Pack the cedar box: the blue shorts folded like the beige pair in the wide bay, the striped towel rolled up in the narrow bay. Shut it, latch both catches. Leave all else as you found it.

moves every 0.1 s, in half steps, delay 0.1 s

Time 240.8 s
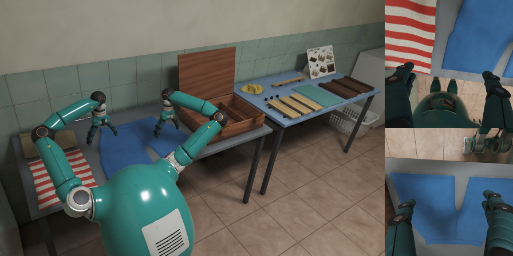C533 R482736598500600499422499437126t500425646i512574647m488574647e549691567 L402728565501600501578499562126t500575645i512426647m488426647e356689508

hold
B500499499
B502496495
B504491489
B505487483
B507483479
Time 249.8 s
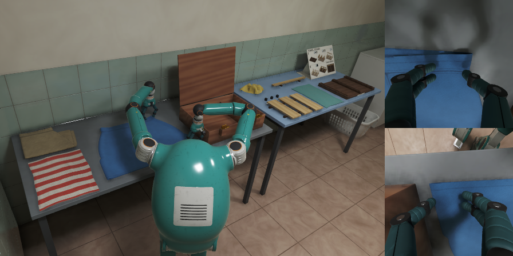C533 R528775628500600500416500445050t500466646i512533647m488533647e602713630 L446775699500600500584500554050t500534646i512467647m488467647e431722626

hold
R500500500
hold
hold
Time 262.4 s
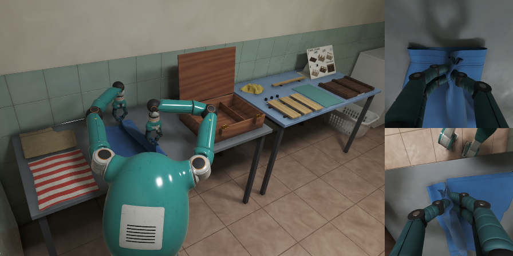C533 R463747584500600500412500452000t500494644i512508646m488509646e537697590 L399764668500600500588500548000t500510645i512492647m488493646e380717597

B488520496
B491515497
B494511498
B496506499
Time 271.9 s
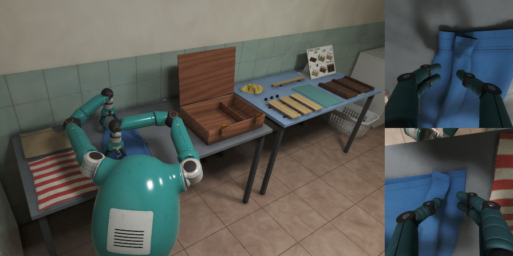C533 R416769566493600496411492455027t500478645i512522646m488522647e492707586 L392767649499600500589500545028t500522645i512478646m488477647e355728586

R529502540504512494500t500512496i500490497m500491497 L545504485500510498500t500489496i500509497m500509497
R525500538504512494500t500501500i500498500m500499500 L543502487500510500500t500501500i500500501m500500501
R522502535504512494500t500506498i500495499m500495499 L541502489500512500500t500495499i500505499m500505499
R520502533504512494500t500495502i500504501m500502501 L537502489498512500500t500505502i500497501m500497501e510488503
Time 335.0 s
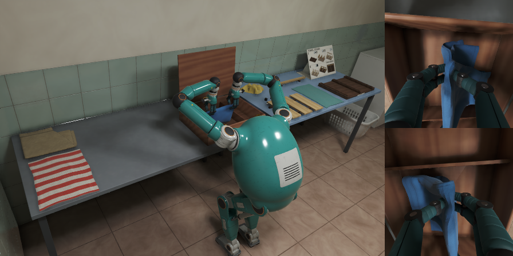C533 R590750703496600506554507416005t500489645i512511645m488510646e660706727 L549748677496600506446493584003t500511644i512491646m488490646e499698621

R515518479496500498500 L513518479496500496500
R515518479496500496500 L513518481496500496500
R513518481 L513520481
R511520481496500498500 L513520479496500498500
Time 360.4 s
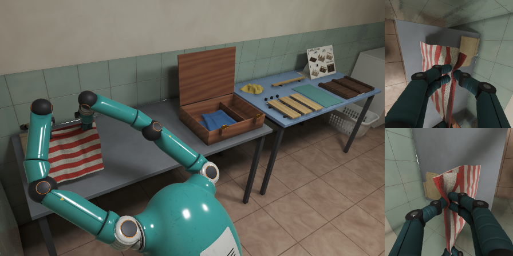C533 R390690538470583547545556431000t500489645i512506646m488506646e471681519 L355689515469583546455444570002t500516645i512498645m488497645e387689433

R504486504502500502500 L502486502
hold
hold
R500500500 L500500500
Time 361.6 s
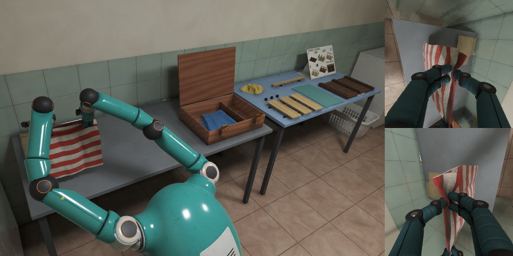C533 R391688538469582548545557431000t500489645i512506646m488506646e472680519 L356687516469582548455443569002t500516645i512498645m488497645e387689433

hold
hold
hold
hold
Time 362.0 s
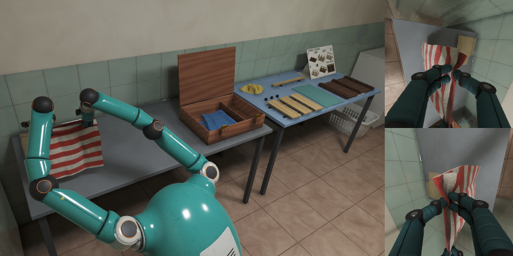C533 R391688538469582548545557431000t500489645i512506646m488506646e472680519 L356687516469582548455443569002t500516645i512498645m488497645e387689433

hold
hold
hold
hold
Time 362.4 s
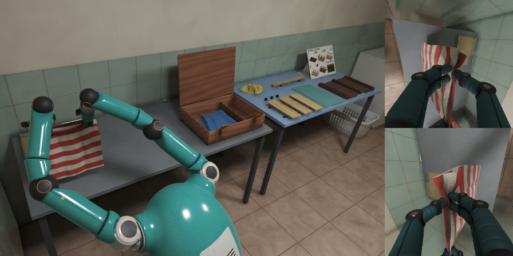C533 R391688538469582548545557431000t500489645i512506646m488506646e472680519 L356687516469582548455443569002t500516645i512498645m488497645e387689433

hold
hold
hold
hold
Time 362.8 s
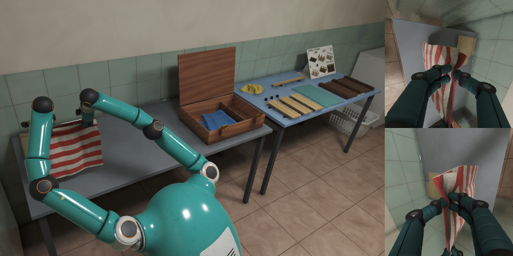C533 R391688538469582548545557431000t500489645i512506646m488506646e472680519 L356687516469582548455443569002t500516645i512498645m488497645e387689433

hold
hold
hold
hold
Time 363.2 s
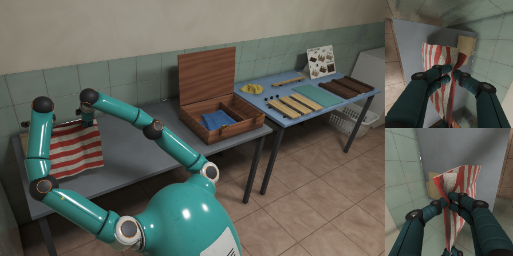C533 R391688538469582548545557431000t500489645i512506646m488506646e472680519 L356687516469582548455443569002t500516645i512498645m488497645e387689433

hold
hold
hold
hold
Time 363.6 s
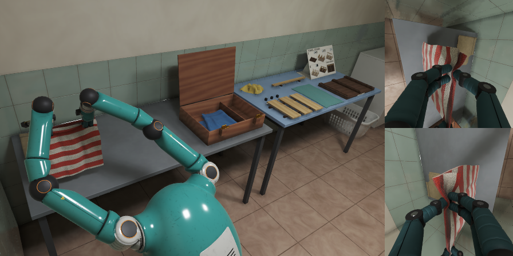C533 R391688538469582548545557431000t500489645i512506646m488506646e472680519 L356687516469582548455443569002t500516645i512498645m488497645e387689433

hold
hold
hold
hold
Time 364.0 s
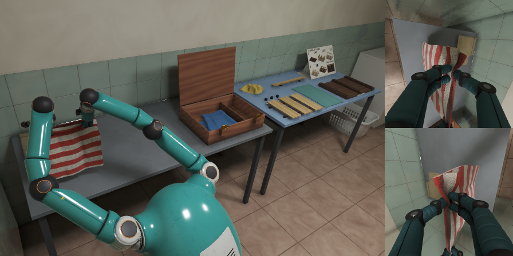C533 R391688538469582548545557431000t500489645i512506646m488506646e472680519 L356687516469582548455443569002t500516645i512498645m488497645e387689433

hold
hold
hold
hold
hold
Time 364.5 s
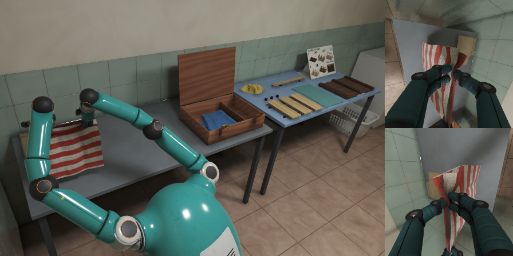C533 R391688538469582548545557431000t500489645i512506646m488506646e472680519 L356687516469582548455443569002t500516645i512498645m488497645e387689433

hold
hold
hold
hold
hold
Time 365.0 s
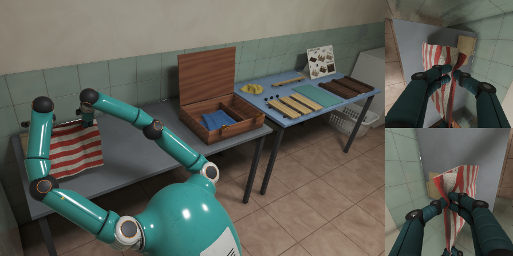C533 R391688538469582548545557431000t500489645i512506646m488506646e472680519 L356687516469582548455443569002t500516645i512498645m488497645e387689433

hold
hold
hold
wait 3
B502499498
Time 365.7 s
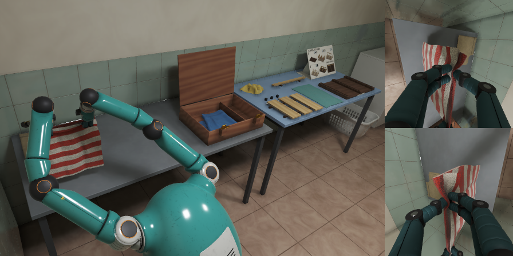C533 R391688538469582548545557431000t500489645i512506646m488506646e472680519 L356687516469582548455443569002t500516645i512498645m488497645e387689433

B510496491
B522490479
B535483467
B545478458
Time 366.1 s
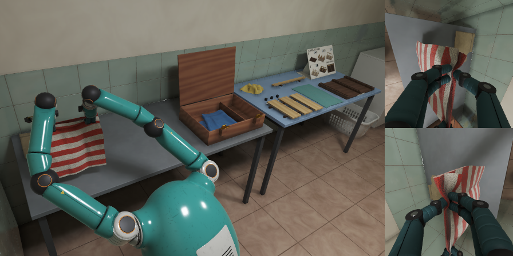C533 R393688553472582550541557429000t500489645i512506646m488506646e472680530 L356687533472582550459443571002t500516645i512498645m488497645e383689449

B551476453
B551476452
B547478455
B539482463
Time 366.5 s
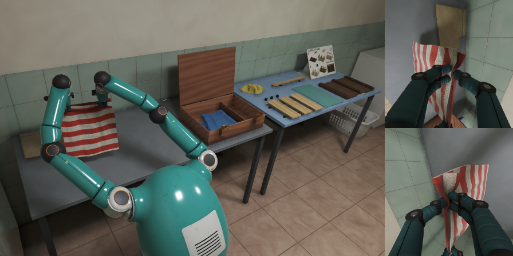C533 R400689593479582553530557424000t500490645i512506646m488506646e476680558 L361688578479583553470444577001t500516645i512498645m488497645e376689491

B528487474
B514493486
hold
hold
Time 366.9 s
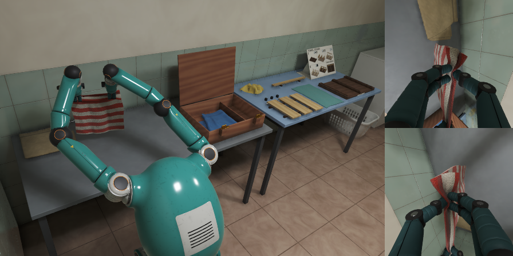C533 R405689607482582554526557422000t500490645i512506646m488506646e478680568 L365687595482583553474444578001t500516645i512498645m488497645e375689506

hold
hold
hold
hold
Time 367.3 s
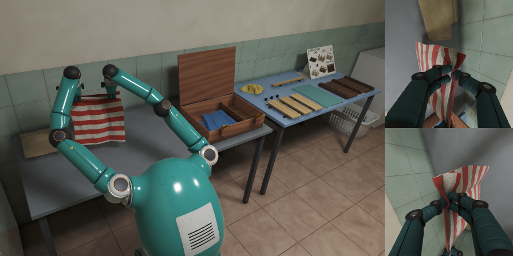C533 R405689606482582554526557422000t500490645i512506646m488506646e478680568 L365687593482582554474443578001t500516645i512498645m488497645e375689505

hold
hold
hold
hold
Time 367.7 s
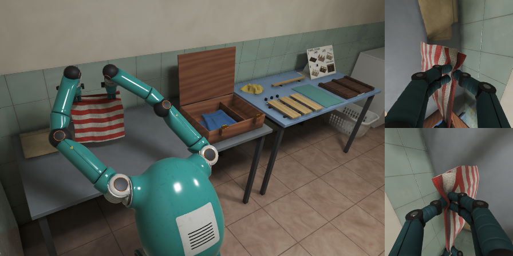C533 R405689606482582554526557422000t500490645i512506646m488506646e478680568 L365687593482582554474443578001t500516645i512498645m488497645e375689506

R504500500 L504500498
R510498497500498500500 L510500495500498500500
R516498497 L516498493
R520498499500496500500 L520496493500496500500
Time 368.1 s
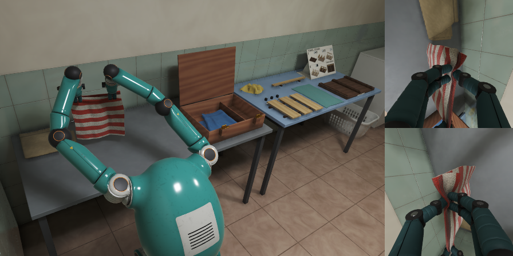C533 R407688606481582554527557423000t500490645i512506646m488506646e481679571 L367687593482582554473443578001t500516645i512498645m488497645e375689505

R522498496500496500500 L523496490500496500500
R526498496500496500500 L527498488500496500500
R532498494500496500500 L531498484500494500500
R536498494500494500500 L535498484500494500500
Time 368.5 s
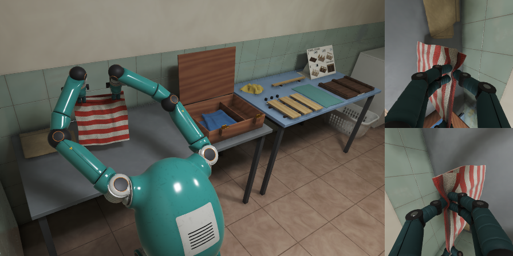C533 R412688605479582554530557424000t500490645i512506646m488506646e489677579 L373687590479582553470443577001t500516645i512498645m488497645e375688503

R539498491500494500500 L539498481500494500500
R541498491498494500500 L541498479500494500500
R541498489498492500500 L541498479500492500500
R541498489500492500500 L541498479500492500500
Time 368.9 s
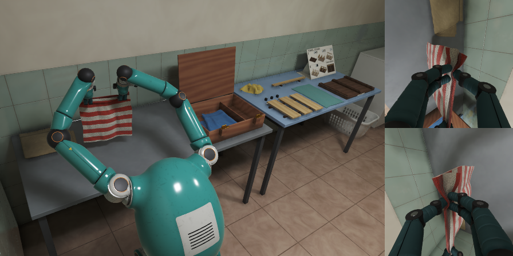C533 R421688603476582552534557426000t500490645i512506646m488506646e498676587 L382686586477582552467443575001t500516645i512498645m488497645e375687502

R543500489500494500500 L543498479500492500500
R543500489500494500500e544494521 L543500479500492500500
R541500489500492498500e541494517 L541500477500492498500
R541498487500492498500 L541498477500492498500
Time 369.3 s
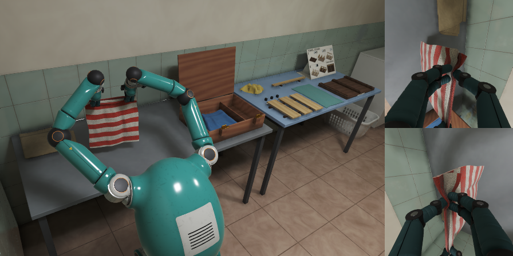C533 R430688600473582551538558428000t500490645i512506646m488506646e508675592 L392686581474582551463443573001t500516645i512498645m488497645e376685501

R541498485498494500500 L541498477500492500500
R541500487498494500500 L541500477500492500500
R539500487500492498500 L541500477500492500500
R539500485500492498500 L541500477500492500500
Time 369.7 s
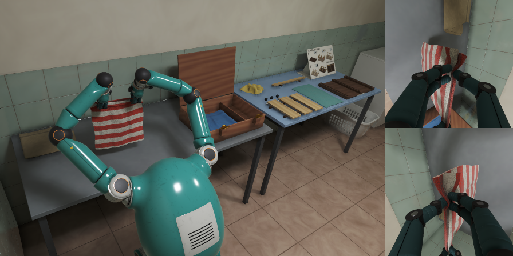C533 R438687597470582549542558430000t500490645i512506646m488506646e515675596 L401686577471582550459442571001t500516645i512498645m488497645e378682501

R539500483 L541500477500492500500e514482499
R539500483500498500500 L541500477500492500500e516480497
R539500481500498500500 L541502477
R539500481 L540502475498498498500
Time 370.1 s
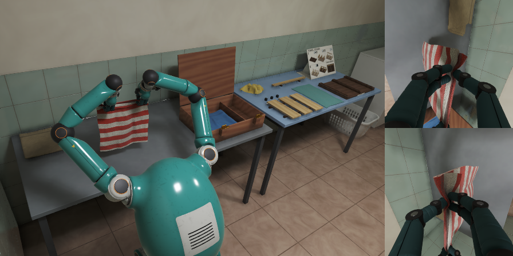C533 R447688593469581549544558431000t500490645i512506646m488506646e522675598 L411686572469581549456442569001t500516645i512498645m488497645e381679501

R537502481 L540502475
R537502479e528494500 L538502475
R535502480e526494498 L537504477
R531502480e522496498 L535504480
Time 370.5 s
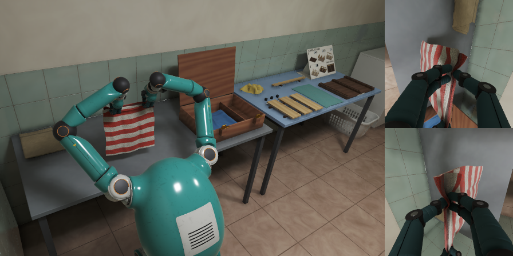C533 R455688589469581549544558431000t500490645i512506646m488506646e528674598 L419686567469582549456442569001t500516645i512498645m488497645e384676501

R527504482 L531504482
R523502484 L527502482
R519502487 L523502484
R517502489 L519502489
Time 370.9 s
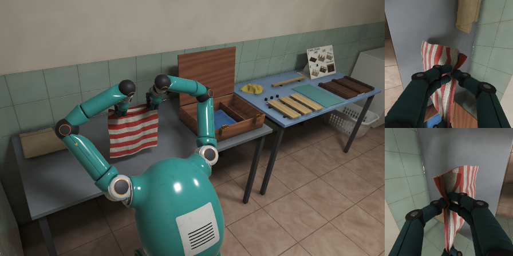C533 R460689585469582549544558431000t500490645i512506646m488506646e531674598 L425687563469582548456443569001t500516645i512498645m488497645e386674502

R513502491 L516502493
R508500493 L512502493
R504500496
hold
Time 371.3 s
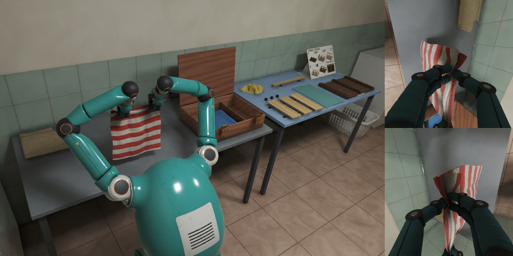C533 R462689584469582549544558431000t500490645i512506646m488506646e532674598 L428688561469582548456443569001t500516645i512498645m488497645e387674502

hold
hold
hold
hold
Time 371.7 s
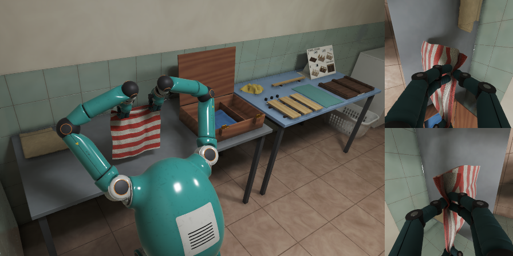C533 R462689584469582548544557431000t500490645i512506646m488506646e532674598 L428688561469582548456443569001t500516645i512498645m488497645e387674502

hold
hold
hold
hold
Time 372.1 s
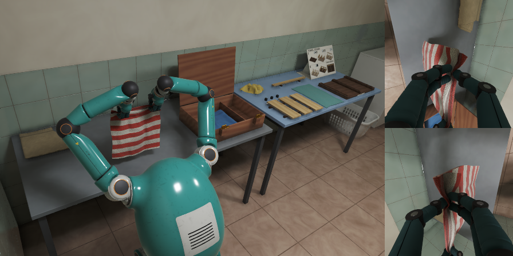C533 R462689584469582548544557431000t500490645i512506646m488506646e532674598 L428688561469582548456443569001t500516645i512498645m488497645e387674502

hold
hold
hold
hold
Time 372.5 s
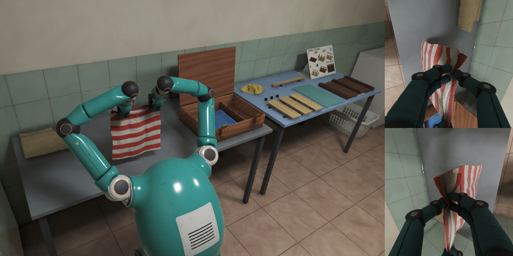C533 R462689584469582548544557431000t500490645i512506646m488506646e532674598 L428688561469582548456443569001t500516645i512498645m488497645e387674502

hold
hold
hold
hold
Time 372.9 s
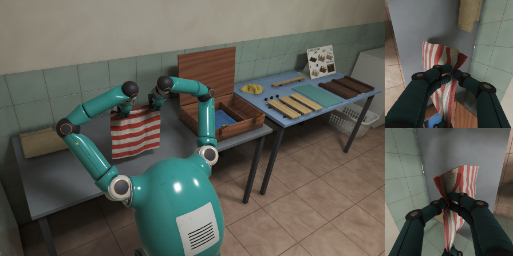C533 R462689584469582548544557431000t500490645i512506646m488506646e532674598 L428688561469582548456443569001t500516645i512498645m488497645e386674502

hold
hold
hold
hold
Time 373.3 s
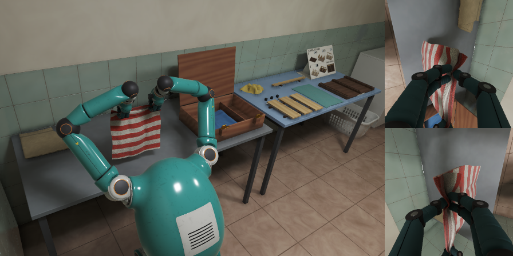C533 R462689584469582548544557431000t500490645i512506646m488506646e532674598 L428688561469582548456443569001t500516645i512498645m488497645e386674502

hold
R498506502 L500508502
R498516504 L498516504
R496524506 L494524506
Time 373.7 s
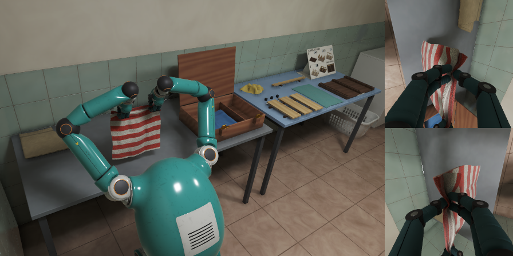C533 R462691584469582549544557431000t500490645i512506646m488506646e532675599 L428689562469582548456443569001t500516645i512498645m488497645e386674502

R493530511 L493530509
R489534517500498500500 L491534515
R487536521 L487538521502500500500
R482536529 L482536527
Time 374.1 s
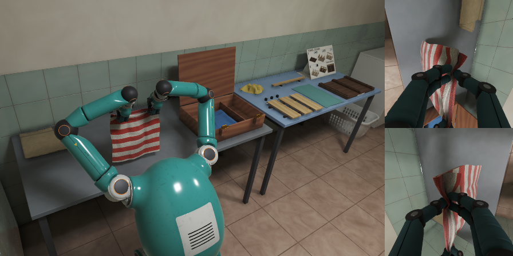C533 R460698587469582548545557431000t500490645i512506646m488506646e532678602 L425697565469582548456442569001t500516645i512498645m488497645e383678503

R478534536e501520516 L478534534
R475532540e501518514 L475532538
R475532540 L475532540
R477534538 L477534538e491516509
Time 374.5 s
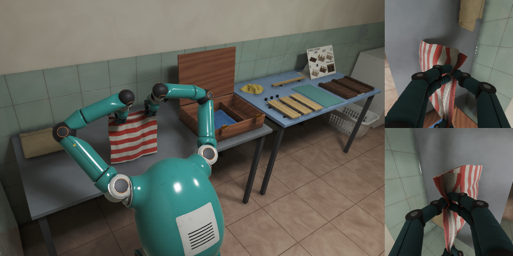C533 R455705596469582548545557431000t500490645i512506646m488506646e532683606 L420704573469582548456442569001t500516645i512498645m488497645e380683506

R478536536 L478534536e490516507
R478536536502500502500 L478536534502500502500e491518509
R478536536 L478538534
R478536534502500502500 L478536534502500502500
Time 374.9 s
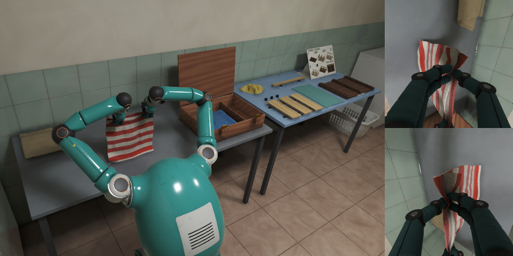C533 R450713603468581549544558432000t500490645i512506646m488506646e531688609 L415712581468581549456442568001t500516645i512498645m488497645e377687508

R478538534502500502500 L478536534
R478538534 L478538534502500500500
R478538534502500502500 L480540533504500500500
R480538533 L480538533
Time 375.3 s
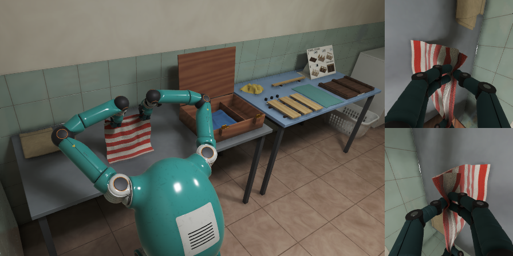C533 R445722611468581550544559432000t500490645i512506646m488506646e529693612 L410720589468580550456440567001t500516645i512498645m488497645e375692510

R480538533502500502500 L480538531502500502500
R478538534 L478538534
R478540534e495518508 L478538534502500502500
R478540534502498502500 L480540533
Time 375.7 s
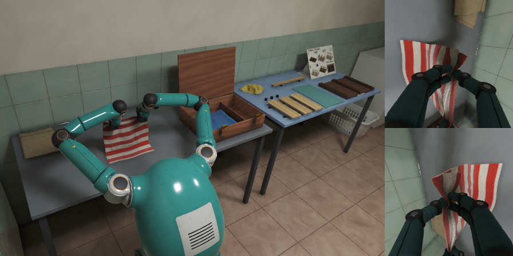C533 R440731618467580550543560432000t500490645i512506646m488506646e528698614 L405729596467579551457439567001t500516645i512498645m488497645e374697513

R480536531504498502500 L480538531
R480538531 L478538532502500502500e497516508
R478538534502500502500 L478538534504500502500
R478538534504500502500 L478536534504500502500
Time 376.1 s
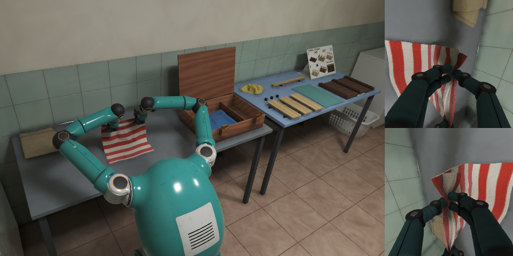C533 R435739626466579551543561434000t500490645i512506646m488506646e526703616 L401737604466578552457438566001t500516645i512498645m488497645e373701515

R478538534504500502500 L480538533504500502500
R478538534504500504500 L480538531504500502500m500517491
R480538533 L478538534504500502500
R480536533504500502500 L478538534504500502500
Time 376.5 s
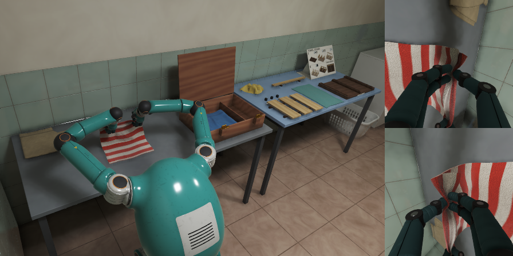C533 R430748633465577553542564435000t500490645i512506646m488506646e523708618 L396746611465577554458436564001t500516645i512498645m488497645e372706519

R478538534504500502500 L480538533504500502500
R478538534504500504500 L480538531504500502500
R480540533 L478538532504500502500
R480538533504500502500e486516503 L478538534504500502500e505520516
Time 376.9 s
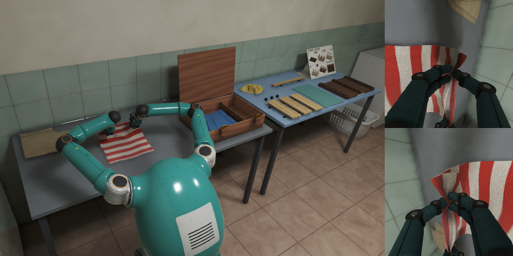C533 R426756641464575555541566437000t500490645i512506646m488506646e520714619 L391754618464575556459434563001t500516645i512498645m488497645e372712522

R478538534504500502500 L480538533504500504500e505518516
R478538532504500504500 L480538531e505522516
R480540531 L480540531504500502500e505522516
R480538531504498502500 L478540532504500502500e505524516
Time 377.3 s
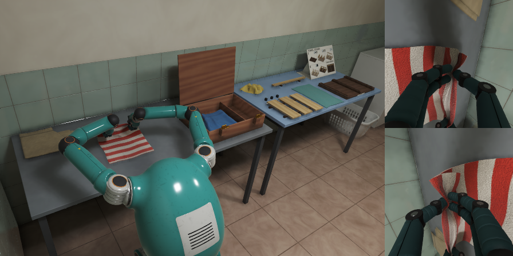C533 R421765648463573557540568438000t500489645i512506646m488506646e517718619 L386763626463573557460432561001t500516645i512498645m488497645e374717525

R480532529 L482534529504500502500
R486534525502500502500 L486532525504500502500
R487524521504500504500 L487524521
R491518515 L491520515502500502500
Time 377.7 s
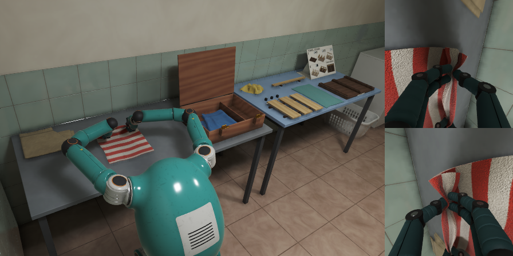C533 R417772654462571559539570440000t500489645i512506646m488506646e514723619 L383770632462571559461430560001t500516645i512498645m488497645e375721528

R493512509 L493512511
L496504504
R500502502
L500500500
